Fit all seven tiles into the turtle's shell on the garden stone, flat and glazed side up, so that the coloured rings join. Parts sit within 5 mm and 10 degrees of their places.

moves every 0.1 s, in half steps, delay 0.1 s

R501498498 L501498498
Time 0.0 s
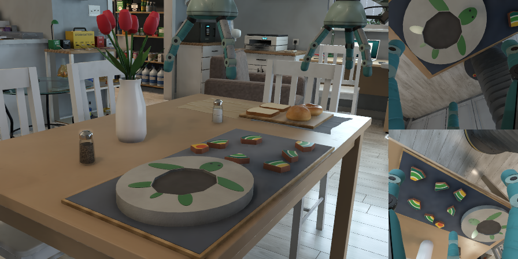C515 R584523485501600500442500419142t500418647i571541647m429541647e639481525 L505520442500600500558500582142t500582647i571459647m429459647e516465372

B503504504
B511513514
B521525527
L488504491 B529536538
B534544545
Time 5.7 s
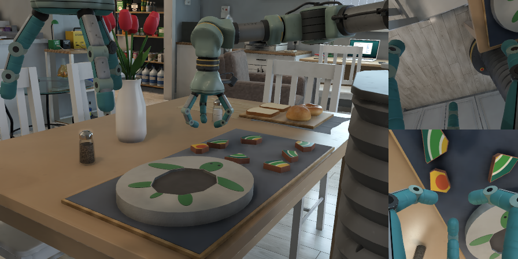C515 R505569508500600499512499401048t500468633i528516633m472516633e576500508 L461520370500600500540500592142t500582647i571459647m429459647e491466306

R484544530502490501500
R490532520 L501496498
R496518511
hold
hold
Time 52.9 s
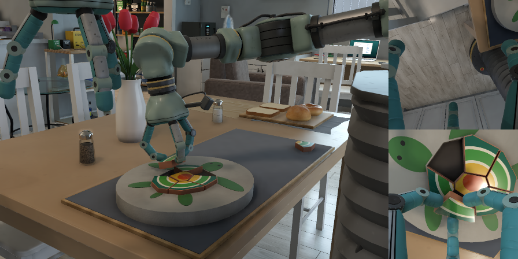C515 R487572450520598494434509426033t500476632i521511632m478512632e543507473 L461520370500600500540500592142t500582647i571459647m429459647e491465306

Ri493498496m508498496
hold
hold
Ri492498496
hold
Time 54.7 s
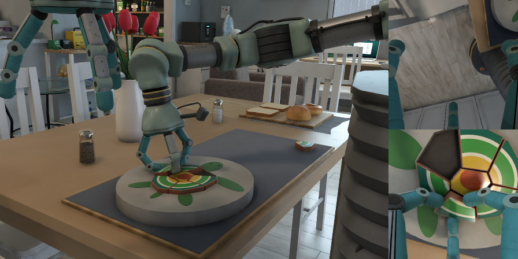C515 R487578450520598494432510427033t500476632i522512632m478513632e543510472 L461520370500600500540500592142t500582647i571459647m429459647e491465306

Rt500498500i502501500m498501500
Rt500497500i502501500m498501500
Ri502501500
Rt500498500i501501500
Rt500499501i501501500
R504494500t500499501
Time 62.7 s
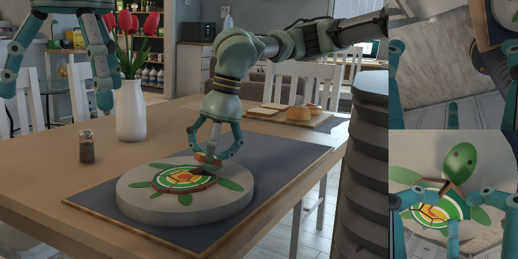C515 R505572451481598493579511440041t500470633i524513632m476513632e569509502 L461520370500600500540500592142t500582647i571459647m429459647e491465306

R494504489501494503500
hold
hold
hold
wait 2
R503496503
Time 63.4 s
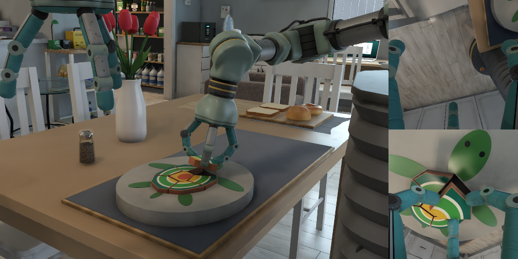C515 R504572449480598493581512442041t500470633i524513632m476514632e568510501 L461520370500600500540500592142t500582647i571459647m429459647e491465306

hold
hold
hold
R504506501
R504514500503500499500
R504522500
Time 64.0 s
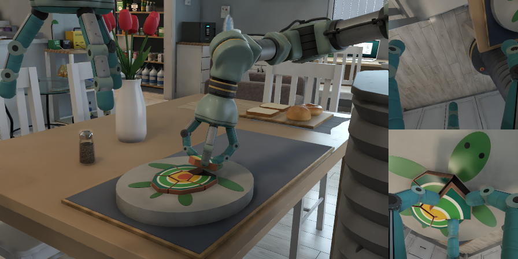C515 R504573450480598493581512442041t500470633i524513632m476514632e569510501 L461520370500600500540500592142t500582647i571459647m429459647e491465306

R503522499
R503520499
R503514499t500502499i494499498m506498498
Rt500501499i498499499m502499499
R502502501t500499500i501500500m499500500
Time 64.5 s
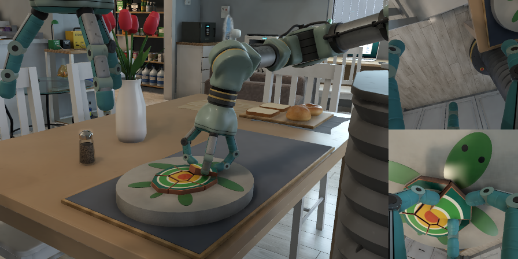C515 R504578450481598494581512443041t500470633i524514632m475514632e568512500 L461520370500600500540500592142t500582647i571459647m429459647e491465306

Rt500498500i502501500m498501500
R502498501t500497500i502501500m498501500
hold
Rt500499500i501501500
Rm499501500
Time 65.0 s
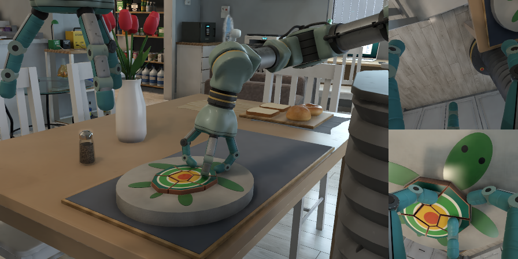C515 R504578450481598494581512443047t500467633i527515633m473515632e569513500 L461520370500600500540500592142t500582647i571459647m429459647e491465306

hold
hold
R503486499
R504472501
R515452512501500498500
R530440527503500493500t500499502i504503505m496502505
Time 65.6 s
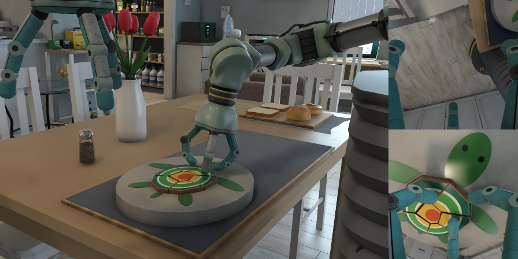C515 R505574450481598494581512443048t500467633i527515633m473516632e569510501 L461520370500600500540500592142t500582647i571459647m429459647e491465306

R554432549503500486500t500496505i505503506m496503506
R573428567505500481500
R583428578507500477500m499501502
R582430577507500477500
R566438562505500481500
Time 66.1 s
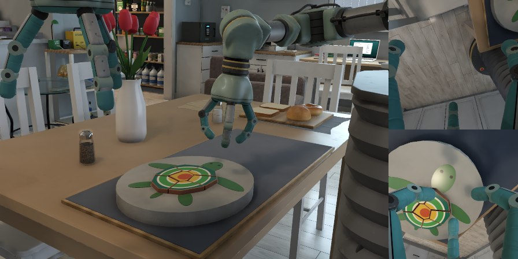C515 R519560464494600498582504443058t500463638i532518639m468519638e578497509 L461520370500600500540500592142t500582647i571459647m429459647e491465306

R547448544503500486500
R528468522
R513482510501500496500
hold
hold
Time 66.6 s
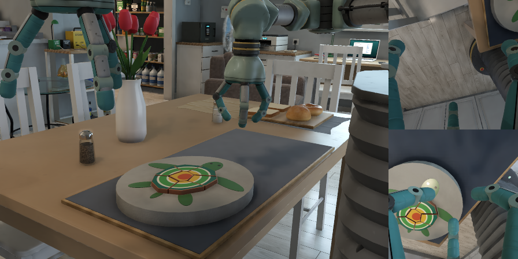C515 R525553470500600500582500443058t500463638i532518639m468519638e583492512 L461520370500600500540500592142t500582647i571459647m429459647e491465306

R501498498
hold
hold
R501498498
hold
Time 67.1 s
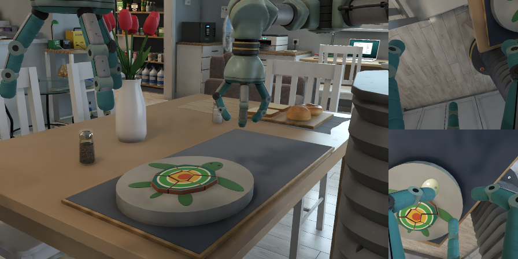C515 R525553470500600500582500443058t500463638i532518639m468519638e582492512 L461520370500600500540500592142t500582647i571459647m429459647e491465306

R501498498
hold
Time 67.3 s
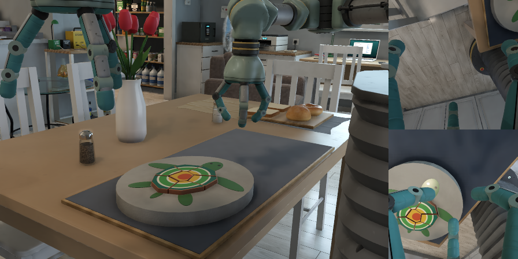C515 R525553470500600500582500443058t500463638i532518639m468519638e582492512 L461520370500600500540500592142t500582647i571459647m429459647e491465306

hold
hold
hold
hold
hold
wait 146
done
